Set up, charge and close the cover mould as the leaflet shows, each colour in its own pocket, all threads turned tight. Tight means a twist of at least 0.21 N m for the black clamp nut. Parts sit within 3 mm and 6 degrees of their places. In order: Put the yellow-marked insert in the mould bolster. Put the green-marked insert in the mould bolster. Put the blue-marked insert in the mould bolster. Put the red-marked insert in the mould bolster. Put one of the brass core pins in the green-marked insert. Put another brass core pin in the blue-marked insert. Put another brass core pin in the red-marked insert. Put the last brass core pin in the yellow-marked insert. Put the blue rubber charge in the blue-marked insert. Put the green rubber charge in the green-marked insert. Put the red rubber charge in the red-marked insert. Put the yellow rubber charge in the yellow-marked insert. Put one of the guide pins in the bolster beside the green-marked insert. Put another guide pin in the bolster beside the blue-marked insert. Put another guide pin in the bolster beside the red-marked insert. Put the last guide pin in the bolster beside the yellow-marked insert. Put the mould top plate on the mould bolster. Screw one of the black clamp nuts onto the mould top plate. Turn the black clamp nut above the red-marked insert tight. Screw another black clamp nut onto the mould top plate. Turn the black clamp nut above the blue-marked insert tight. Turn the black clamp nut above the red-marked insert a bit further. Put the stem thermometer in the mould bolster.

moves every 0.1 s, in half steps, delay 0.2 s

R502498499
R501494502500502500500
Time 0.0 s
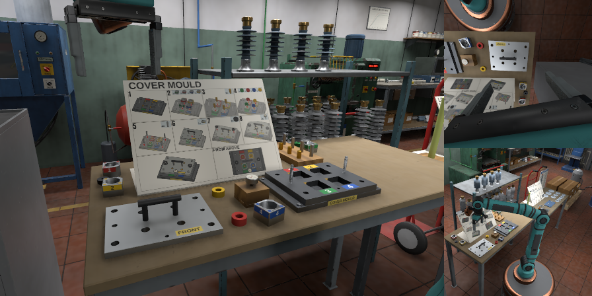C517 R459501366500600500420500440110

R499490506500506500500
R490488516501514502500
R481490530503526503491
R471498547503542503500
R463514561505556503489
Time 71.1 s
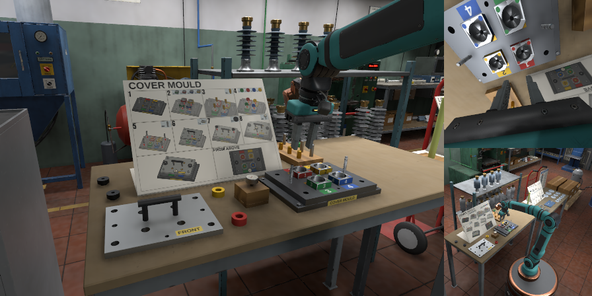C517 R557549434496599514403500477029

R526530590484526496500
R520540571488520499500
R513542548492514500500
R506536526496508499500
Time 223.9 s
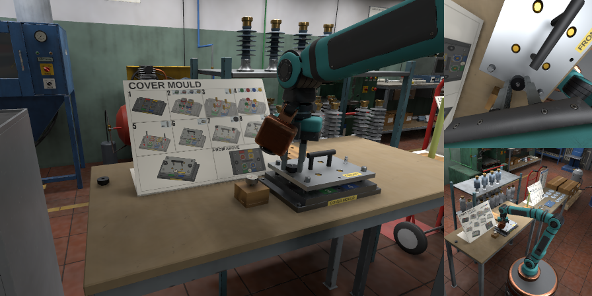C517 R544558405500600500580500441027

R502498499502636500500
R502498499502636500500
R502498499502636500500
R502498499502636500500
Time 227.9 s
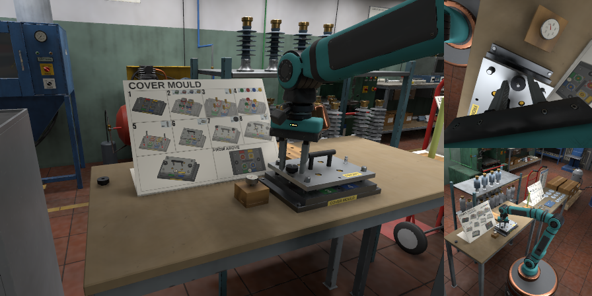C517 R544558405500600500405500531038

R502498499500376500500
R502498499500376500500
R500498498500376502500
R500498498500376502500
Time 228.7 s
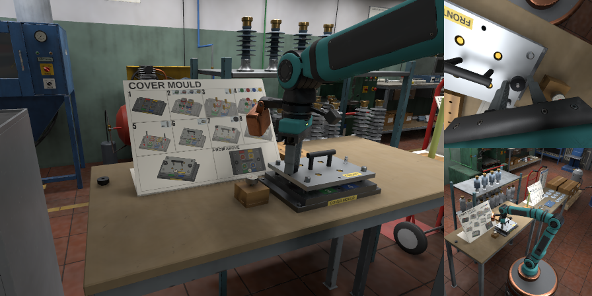C517 R544558405500600500465500406038

R500498500500418500500
R502498499500458500500
hold
hold
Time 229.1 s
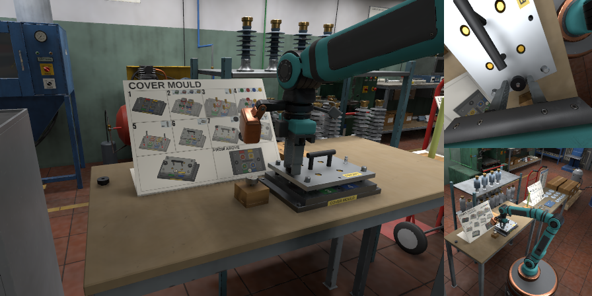C517 R544558405500600500519500402038

R500498498
R500498498500502500482
hold
hold
hold
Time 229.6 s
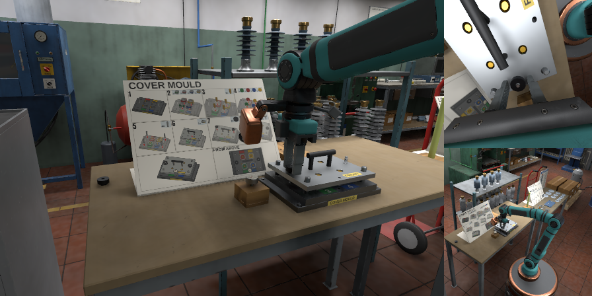C517 R544558405500600500520500402030

R500498498500506500500
R500498498500544500500
R500498498500588500500
R500498498500620500500
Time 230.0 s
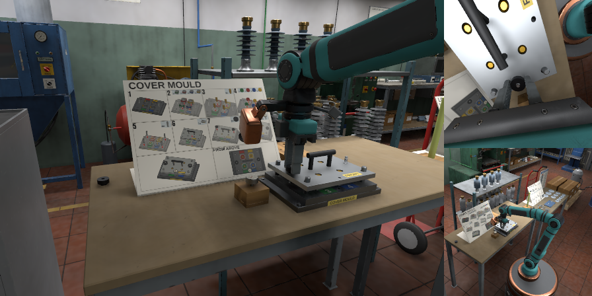C517 R544558405500600500513500401029

R500498498500630500500
R500498498500632500500
R500498498502632500500
R500498498502634500500
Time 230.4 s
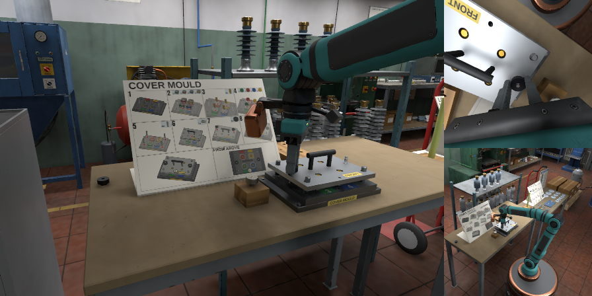C517 R544558405500600500441500419029

R500498498502634500500
R500498498500632500500
R500498498500624500500
R500498498500588500500
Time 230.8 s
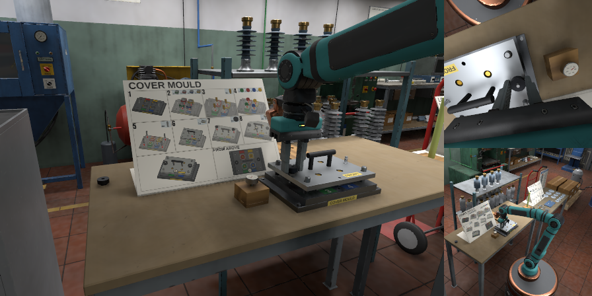C517 R544558405500600500401500488029

hold
hold
hold
hold
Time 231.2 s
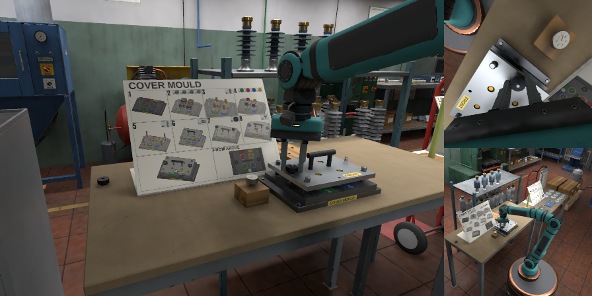C517 R544558405500600500404500526029

R502498499500500500510
R502498499500500500509
hold
hold
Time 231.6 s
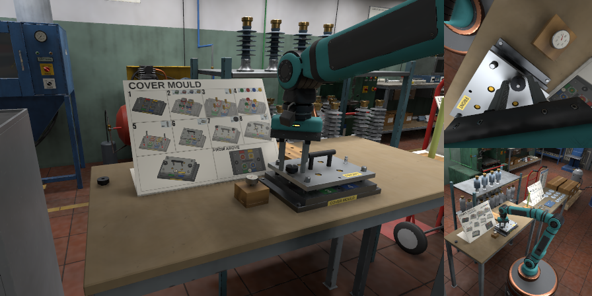C517 R544558405500600500404500526038

R500496498
R499488498
R495476495500498500500
R483464484500492500500
R470456470500486500500
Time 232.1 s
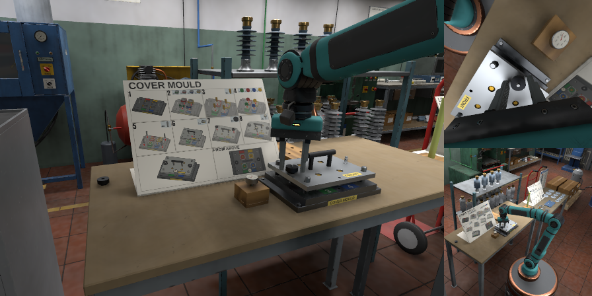C517 R544556404500600500403500526038

R447454453500476500500
R425458443500468500500
R403464440500460502500
R390472443498458501500
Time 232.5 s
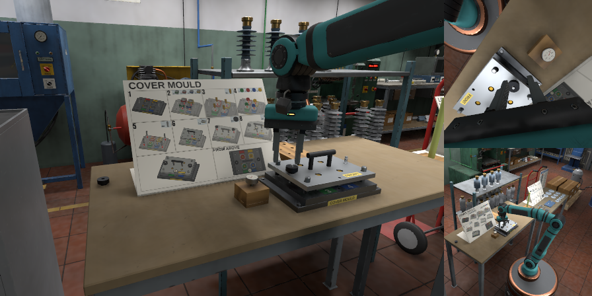C517 R536549398501600500401500514038

R380478449498456501500
R375482456498456501503
R370486466500456502500
R369488473500456502500
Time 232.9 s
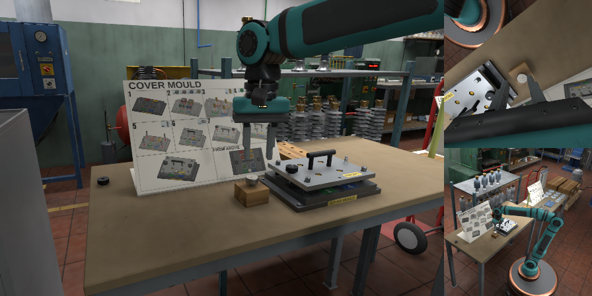C517 R515545389501600500401501487041

R367492481500458502500
R367492487498458501500
R366494493498456501500
R367498498500456502503
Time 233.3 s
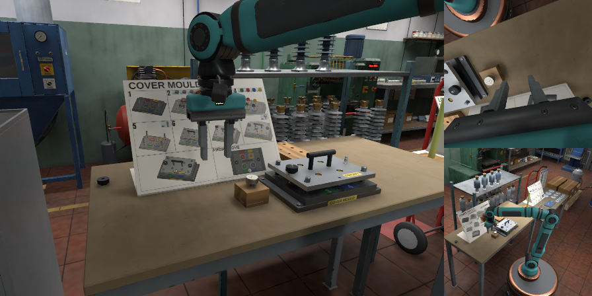C517 R495543385501600500406501465041

R366502503500456502500
R366504510500456502500
R367506516500456502500
R369510523500456502500
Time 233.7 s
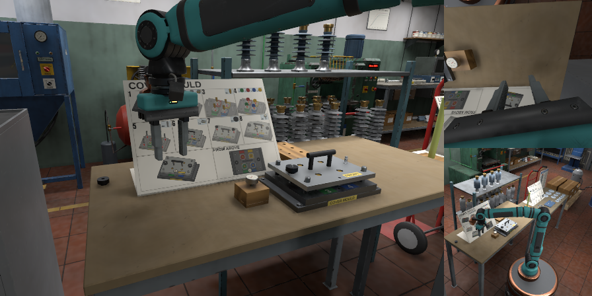C517 R469543386501600500421501439044

R371514532500456502500
R376520539500456502500
R382526548500458502500
R390532558500460502500
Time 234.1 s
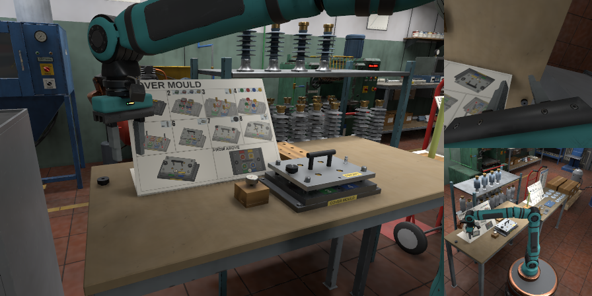C517 R446546390501600500440501420044

R404542570500462502500
R422550580500464502500
R445560584500468502500
R467564581501474502500
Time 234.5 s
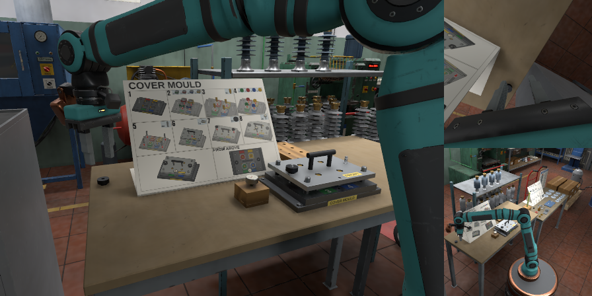C517 R428553402501600500461500408044

R485560566501482502500
R497552549502488500500
R502536527500494500500
R504524511
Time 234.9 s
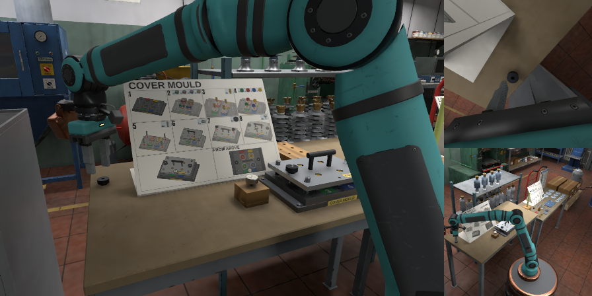C517 R423564414500600500474500403044

R501510502
R502502500
hold
hold
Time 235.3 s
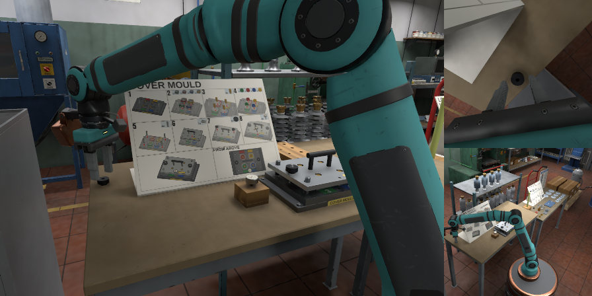C517 R423568416500600500475500403044

hold
hold
hold
R504496499
hold
R504496501
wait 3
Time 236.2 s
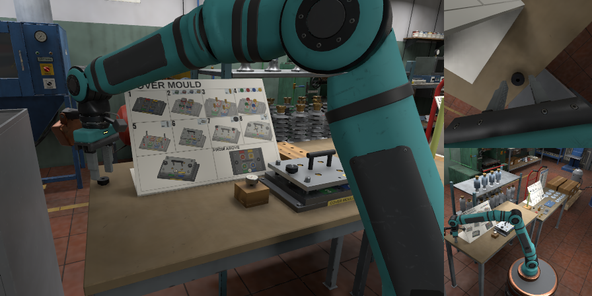C517 R423567416500600500475500403044

R502506499
R502514500
R502524500
R502524500
R504516499
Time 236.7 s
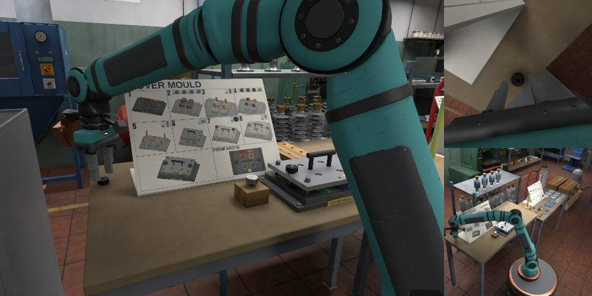C517 R423569416500600500475500403044

R504506499
hold
hold
R502496500500500500478
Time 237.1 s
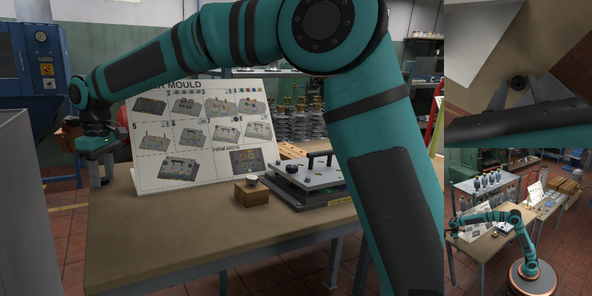C517 R423572416500600500475500403044

hold
hold
hold
R502492500
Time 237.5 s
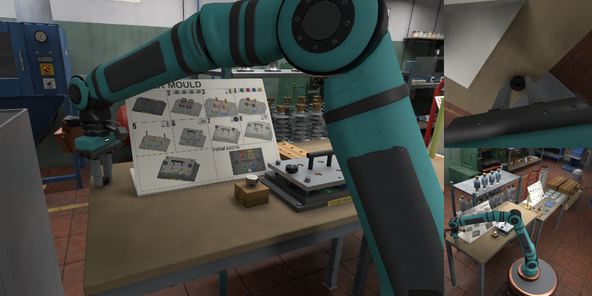C517 R423572416501600500475500403029

R502482500
R502462499500498502490
R504440493
R508416483500492500500
R514402468500486500500
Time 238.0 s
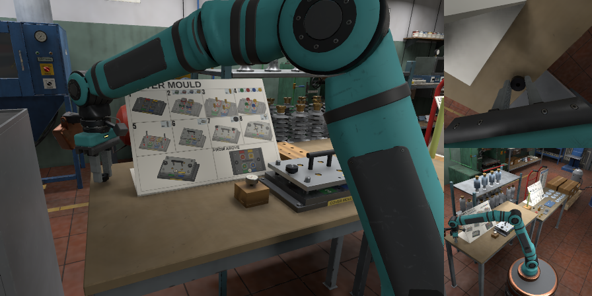C517 R423567416500600500476500403029

R526398451500476500500
R542404436500466500500
R562412430500460500500
R580424432500456500500
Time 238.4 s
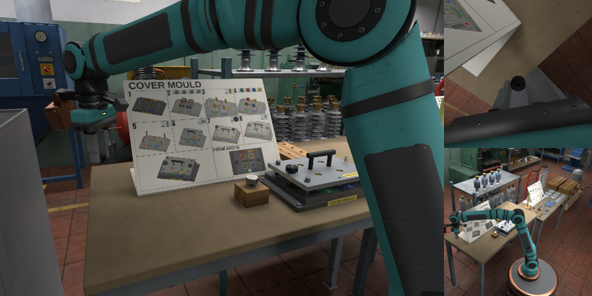C517 R427551408500600500489500401029

R598434441500456500500
R610442452500456500500
R621450465498458500500
R627458474498458500500
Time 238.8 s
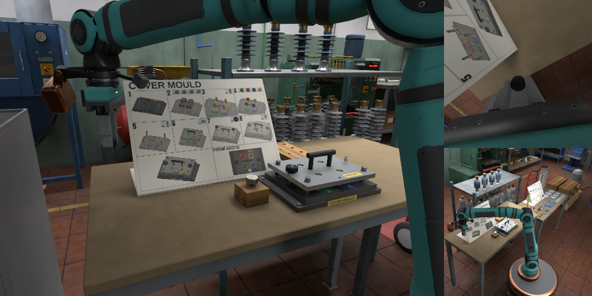C517 R442539398500600501516501401029

R631466483498460500500
R634472490500460500500
R636476497500460498500
R637480501500460498500
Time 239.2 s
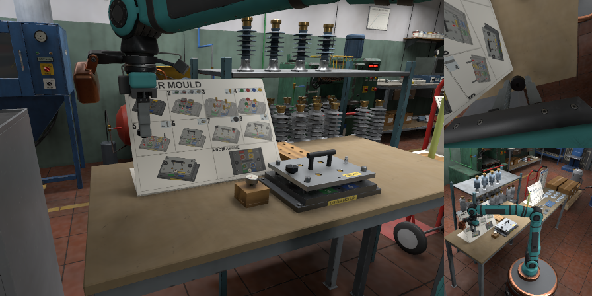C517 R465533394499600500540500408029

R636484507500460498500
R635488509500460500500
R637492513500460500500
R638494516500462500500
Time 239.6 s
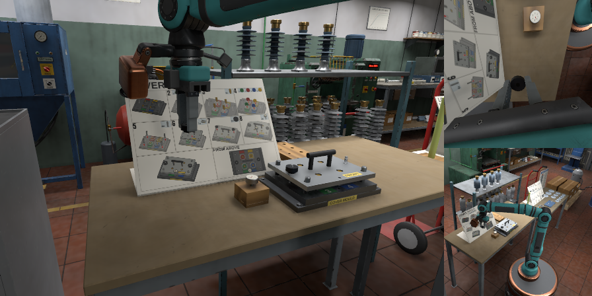C517 R488530395499600500562500421029

R637498520500462498500
R635500521500460498500
R634502523500460498500
R636504526500462498500
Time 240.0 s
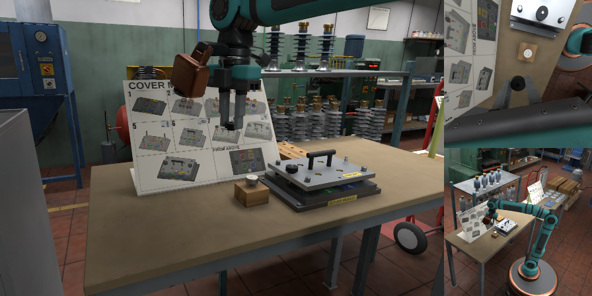C517 R512530398499600499579501439029

R635508530500470498500
R634510531500476498500
R632514533500484498500
R632514535500490498500
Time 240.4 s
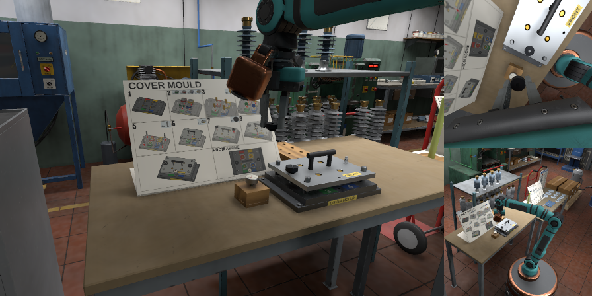C517 R535531402498600499590501456029

R631518537501494496500
R630522541501496496500
R627528544503494497500
R622534547502492499500
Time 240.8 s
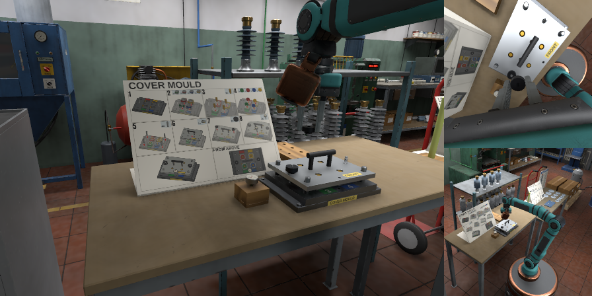C517 R558535409499600499592501461029

R614544549502488499500
R599554550500484498500
R576558544501484496500
R553556535503486497500
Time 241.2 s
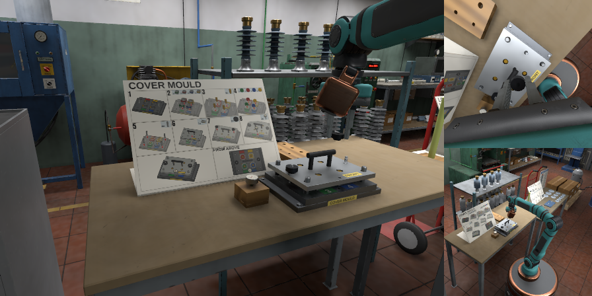C517 R578542417498600499595501468029

R532544522503490497500
R516530512
R505516503
R500506500500500500500
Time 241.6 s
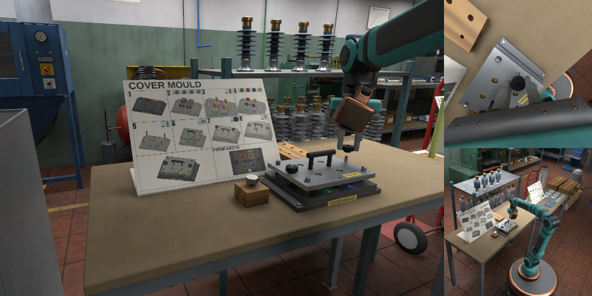C517 R585551422500600500597500475029

hold
hold
hold
R500498498
hold
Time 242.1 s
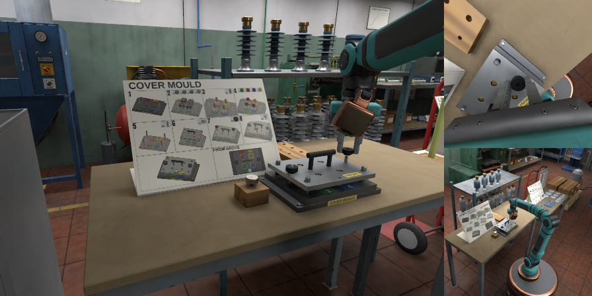C517 R585552422500600500597500475029

hold
R499500498
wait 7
R501500496
R501504496
R500508498
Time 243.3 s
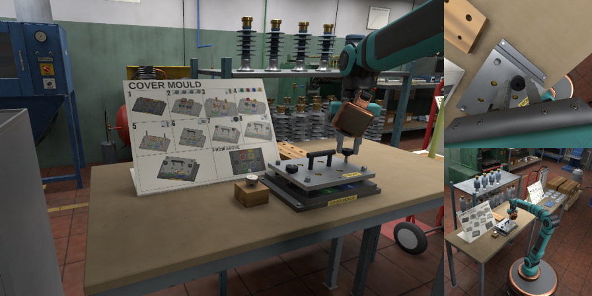C517 R585552422500600500597500475029

R500510498
R500510498
R500510498
R500510498
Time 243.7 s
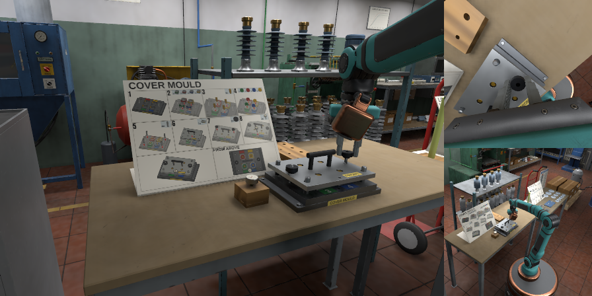C517 R585554422500600500597500475029

R500510498
R499510498
hold
R500504498
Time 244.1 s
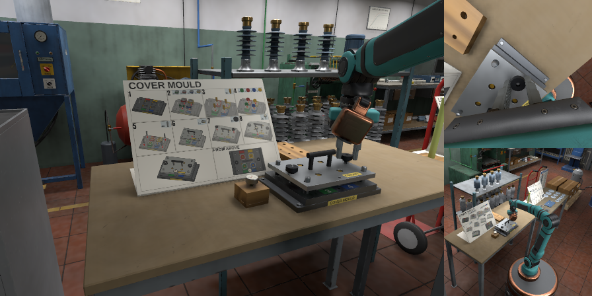C517 R585556422500600500597500475029

hold
hold
R500500498500546500500
R500502498500590500500
R500502498500624500500
